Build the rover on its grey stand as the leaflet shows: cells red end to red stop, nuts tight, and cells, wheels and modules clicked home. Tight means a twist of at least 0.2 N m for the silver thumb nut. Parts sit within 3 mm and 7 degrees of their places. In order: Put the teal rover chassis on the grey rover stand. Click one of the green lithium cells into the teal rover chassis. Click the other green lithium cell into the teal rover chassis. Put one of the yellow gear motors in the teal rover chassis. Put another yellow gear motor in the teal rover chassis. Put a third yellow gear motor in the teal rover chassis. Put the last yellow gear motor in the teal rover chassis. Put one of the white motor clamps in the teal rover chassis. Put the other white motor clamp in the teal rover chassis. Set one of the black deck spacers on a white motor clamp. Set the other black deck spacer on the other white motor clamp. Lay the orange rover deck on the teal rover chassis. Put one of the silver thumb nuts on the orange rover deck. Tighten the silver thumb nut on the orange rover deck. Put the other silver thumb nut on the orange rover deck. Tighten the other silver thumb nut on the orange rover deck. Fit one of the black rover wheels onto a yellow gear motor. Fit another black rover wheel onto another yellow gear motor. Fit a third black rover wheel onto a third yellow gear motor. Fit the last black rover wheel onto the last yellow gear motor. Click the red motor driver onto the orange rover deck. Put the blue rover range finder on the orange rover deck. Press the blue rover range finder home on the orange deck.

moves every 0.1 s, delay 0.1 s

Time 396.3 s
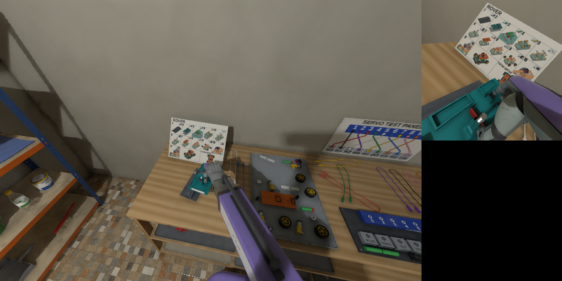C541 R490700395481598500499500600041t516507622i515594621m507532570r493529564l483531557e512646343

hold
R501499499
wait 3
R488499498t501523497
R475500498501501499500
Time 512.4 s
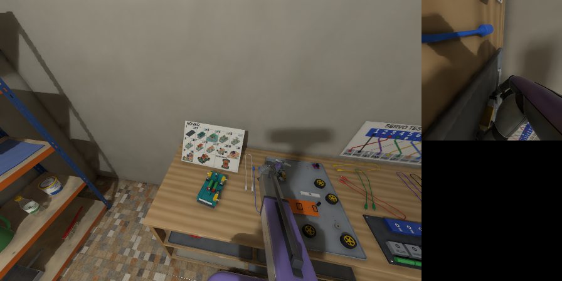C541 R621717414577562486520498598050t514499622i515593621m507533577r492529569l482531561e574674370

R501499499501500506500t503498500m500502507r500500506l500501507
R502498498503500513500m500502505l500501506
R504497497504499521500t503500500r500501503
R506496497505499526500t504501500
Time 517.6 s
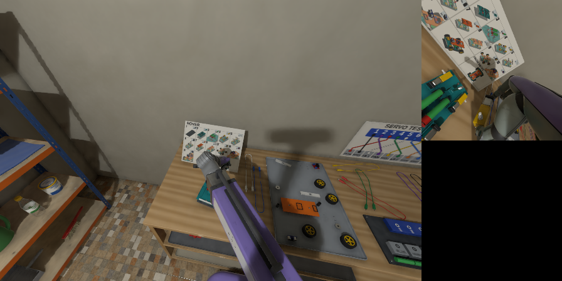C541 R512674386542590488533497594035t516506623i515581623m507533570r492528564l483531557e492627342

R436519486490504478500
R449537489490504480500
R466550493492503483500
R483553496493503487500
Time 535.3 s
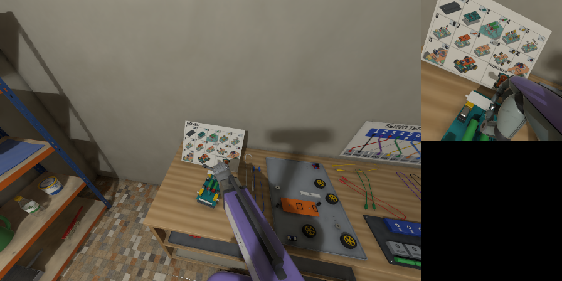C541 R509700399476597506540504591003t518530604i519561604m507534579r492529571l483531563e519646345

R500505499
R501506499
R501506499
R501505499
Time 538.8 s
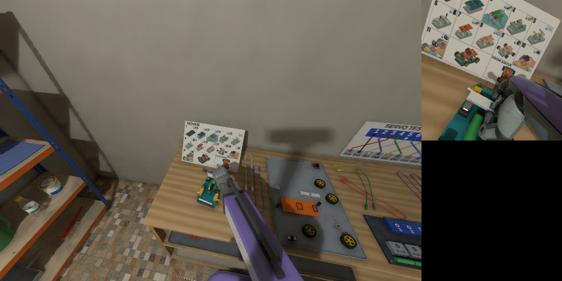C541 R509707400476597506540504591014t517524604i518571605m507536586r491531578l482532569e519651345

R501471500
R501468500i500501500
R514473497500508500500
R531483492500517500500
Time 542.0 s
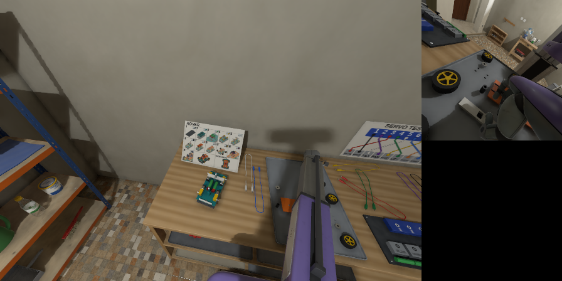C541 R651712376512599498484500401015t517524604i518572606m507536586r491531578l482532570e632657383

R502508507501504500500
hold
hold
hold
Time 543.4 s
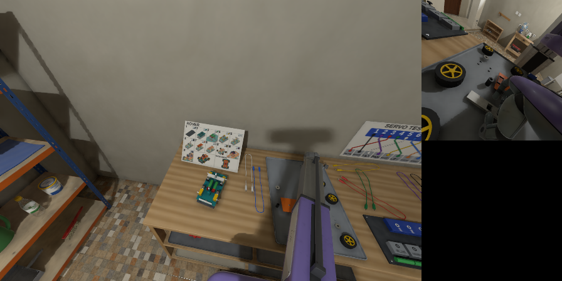C541 R651718378512599498481500402015t517524604i518572606m507536586r491531578l482532570e634663385

R500505499
R500505500
R500503500
R500503499
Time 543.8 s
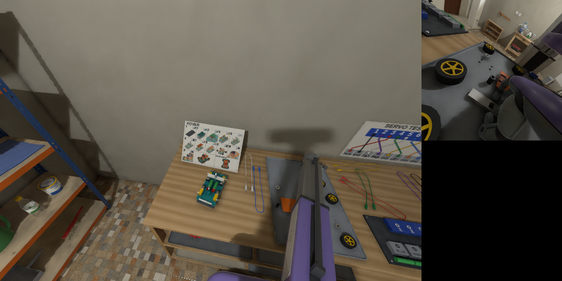C541 R651720378512599498481500402015t517524604i518572606m507536586r491531578l482532570e634664385

R500503499
R500504499i499500500
R500499499
hold
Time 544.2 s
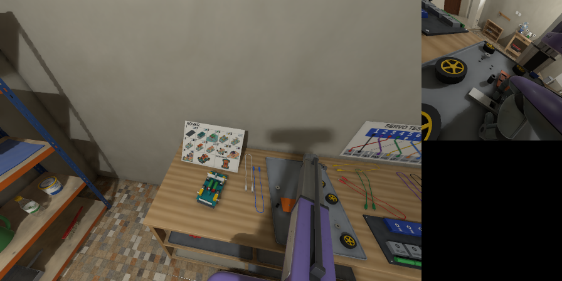C541 R651721378512599498481500402015t517524604i517571604m507536586r491531578l482532570e634665385

Rt500499500
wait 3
Rt500503500i500497500
Rt500507500i501493500
Rt500510500i501491499
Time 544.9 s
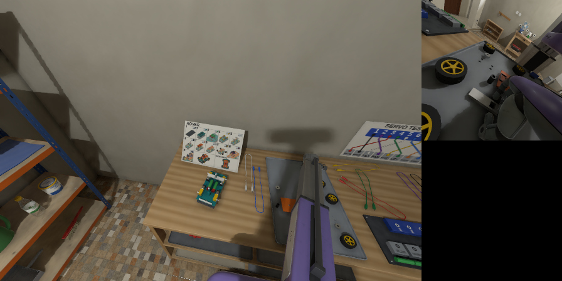C541 R651721378512599498481500402013t517525604i517570605m507536586r491531578l482532570e634665385

Rt500510500i501490499
Ri500495499
Rt500498500i500499499
R500501499t500496498i500498498m500499497r500499497l501500498
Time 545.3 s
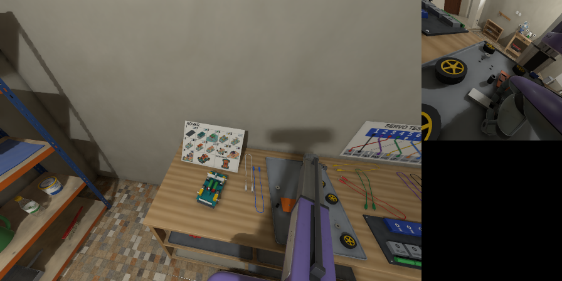C541 R651721378512599498481500402003t517532605i518564605m507536586r491531578l482532570e634664385

Rm500498496r501499496l501499497
Rt501501499i501496499m500498496r501499496l501499496
Rm500499496r500499496l501500497
R500500500r500499496
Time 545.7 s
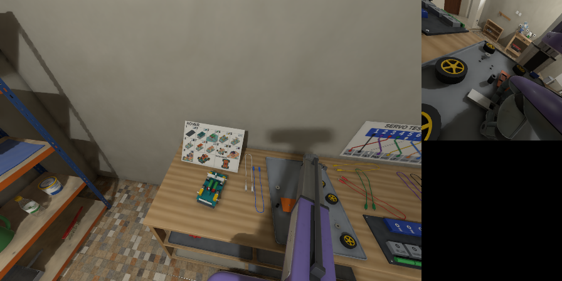C541 R651721378512599498481500402003t518529603i519561604m507534582r492530574l482531566e634665385

R500501500t500501500m500500497r500499496l501500499
Rl501500499
R500501499
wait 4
R500489499
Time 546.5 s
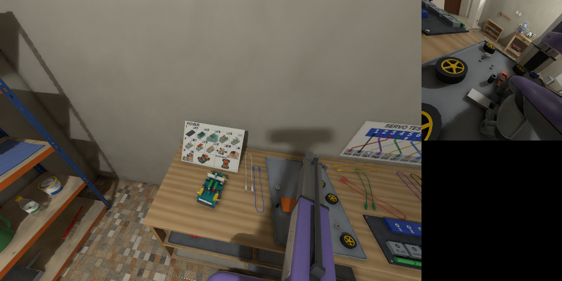C541 R651721378512599498481500402003t518530604i519562604m507534579r492529571l483531563e634665385

R500477499
R500470499
R500472499
R500479499
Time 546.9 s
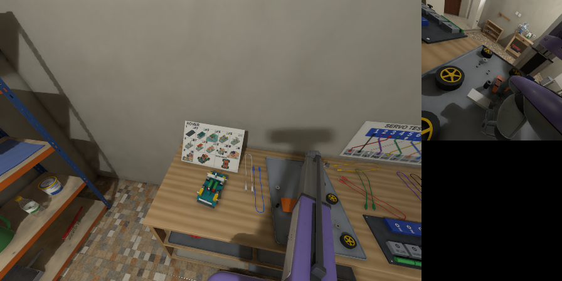C541 R651711378512599498481501402003t518530604i519561604m507534579r492529571l483531563e634656385

R500485499
R500492499
hold
hold
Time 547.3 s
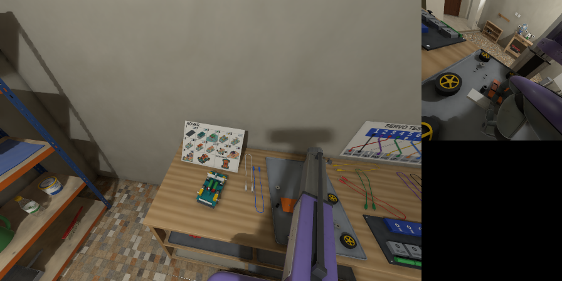C541 R652707378512599498481500402003t518530604i519561604m507534579r492529571l483531563e634653385

hold
B497503500
B489511500
B478521500
B468529500
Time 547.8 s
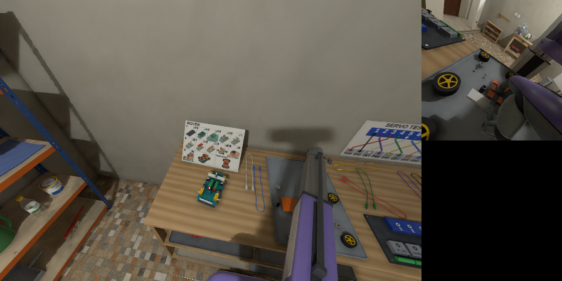C541 R649708375512599498481500402003t518530604i519561604m507534579r492529571l483531563e629653380

B463534500
B462536500
B465533500
B472526500
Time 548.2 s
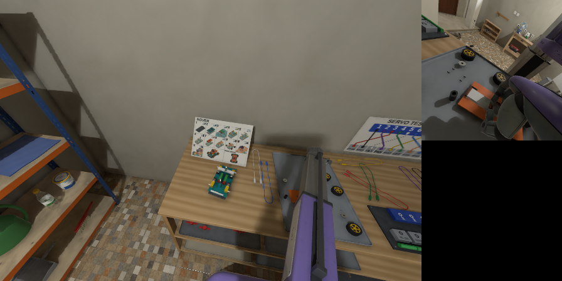C541 R646706377512599498481501402003t518530604i519561604m507534579r492529571l483531563e627652384

B482517500
hold
hold
R500493501500494500500
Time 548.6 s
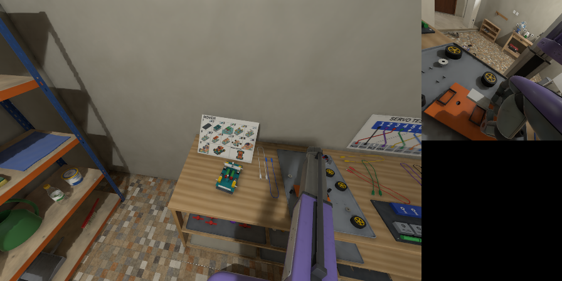C541 R652708378512599498481501402003t518530604i519561604m507534579r492529571l483531563e635654386

R494483500500488500500
R483478500500480500500
R473479502500475500500
R464482504501471500500
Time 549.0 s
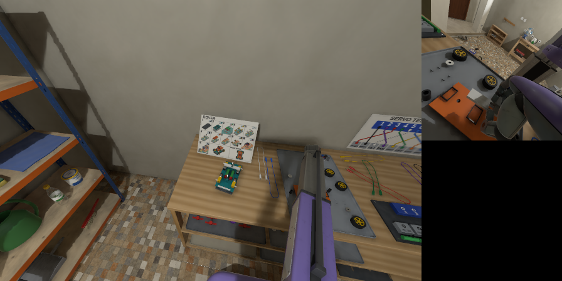C541 R647703375512599501501501400003t518530604i519561604m507534579r492529571l483531563e622649380

R458484505501469500500
R453487506500468500500
R451489506500468500500
R450491506501468500500
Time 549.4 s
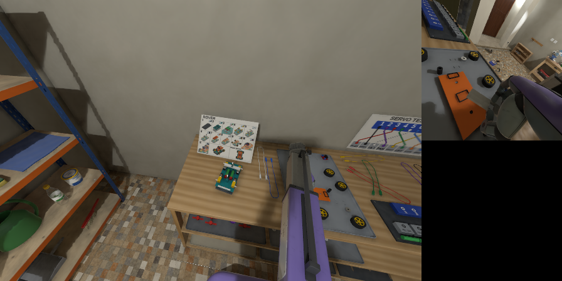C541 R630697378510599506543501410003t518530604i519561604m507534579r492529571l483531563e597644374

R449492506501468500500
R447493506501468500500
R448493506500468500500
R448493507500468501500
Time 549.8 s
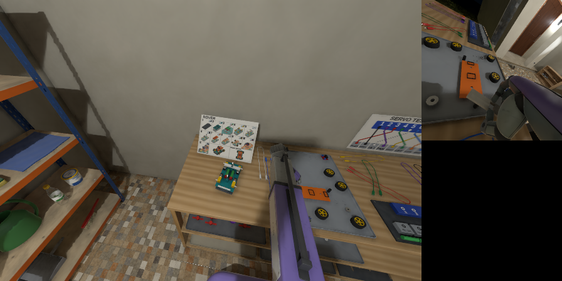C541 R609694381507599511578501438003t518530604i519561604m507534579r492529571l483531563e573641364

R448493507501468501500
R448494507501468501500
R448494507501468501500
R448493507500468501500
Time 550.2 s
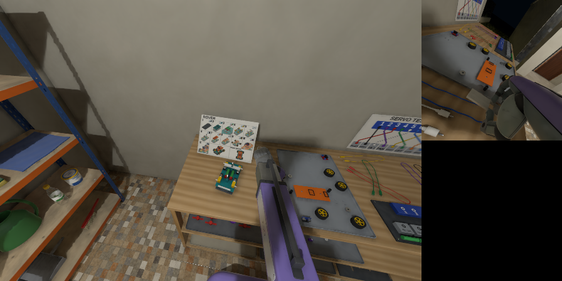C541 R588692384501599512598502479003t518530604i519561604m507534579r492529571l483531563e555639354

R449493507500469501500
R449494507501469501500
R448494507501468502500
R449494508501468502500
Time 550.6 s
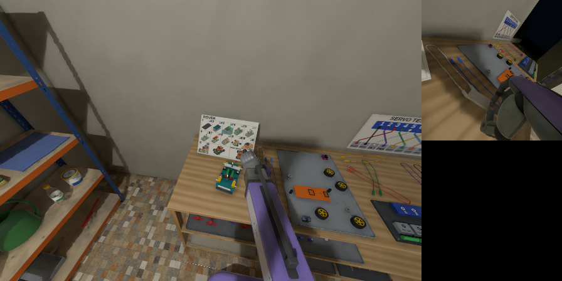C541 R566690387496599511597502523003t518530604i519561604m507534579r492529571l483531563e541636346

R450495508500468501500
R450496508500468501500
R452498507500469502500
R454501507501469502500
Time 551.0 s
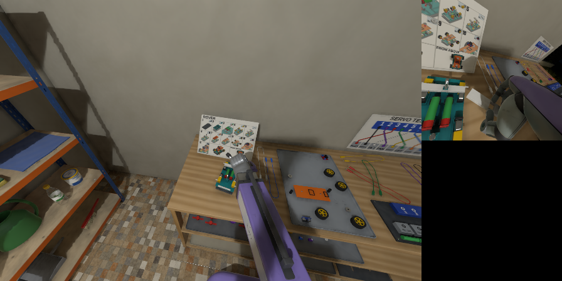C541 R545688391491599507578502563003t518530604i519561604m507534579r492529571l483531563e533635341

R459504507501471502500
R468508505500476501500
R478511504500480501500
R488513503500486502500
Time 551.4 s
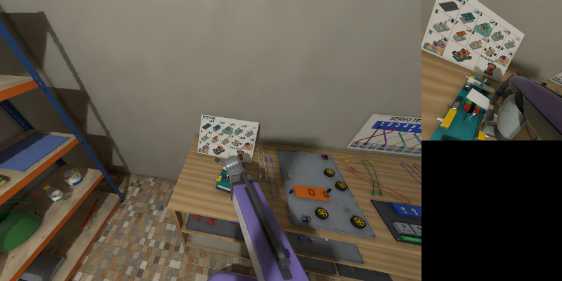C541 R529690393489599503549502587003t518530604i519561604m507534579r492529571l483531563e529638341

R496513501500491502500
R500509500
hold
hold
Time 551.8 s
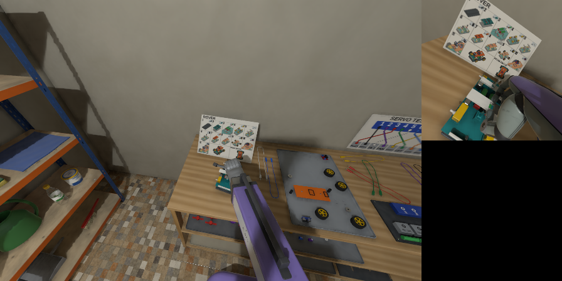C541 R527695394488599502538503592003t518530604i519561604m507534579r492529571l483531563e530641341

hold
hold
R501500499
R501502499500501501500
R500504498500502501500
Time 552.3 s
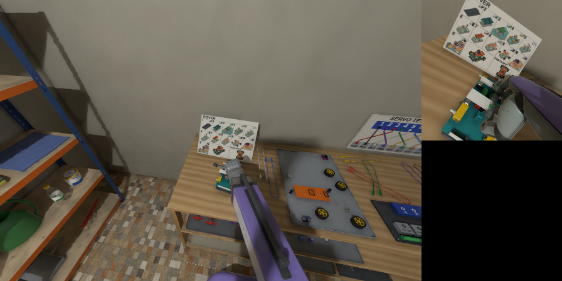C541 R527695394487599502539503592003t518530604i519561604m507534579r492529571l483531563e530641341

R500505498
R501506499
R501505499
R501505499
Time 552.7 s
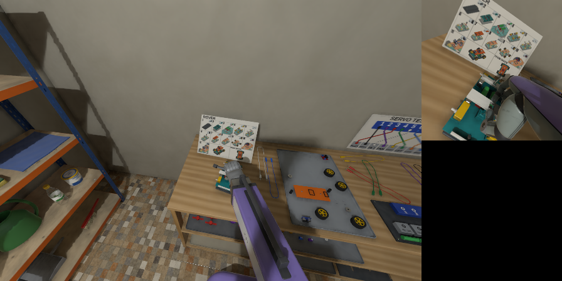C541 R527698393487599502540504591003t518530604i519561604m507534579r492529571l483531563e530643341

R501505499
R501505500
R501505500
R500505499
